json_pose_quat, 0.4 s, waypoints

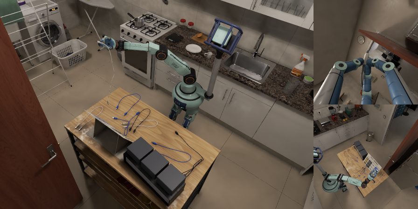R 594 -446 696, 86 14 50, 48 13 -87, 4, tips 0 -13 147, 8 5 145, -3 7 143. Base. Camera 1491 717 1574, -57 -40 -72, -62 78 6
{"arm": {"position": [0.594, -0.446, 0.696], "rotation": [0.673, -0.375, 0.332, -0.545], "gripper": 0.004, "thumb": [0.000, -0.013, 0.147], "index": [0.008, 0.005, 0.145], "middle": [-0.003, 0.007, 0.143]}, "base": [0.000, 0.000, 0.000]}

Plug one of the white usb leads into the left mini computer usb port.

{"arm": {"gripper": 0.003, "thumb": [0.000, 0.005, 0.137], "index": [-0.010, -0.005, 0.132], "middle": [0.010, -0.006, 0.132]}}
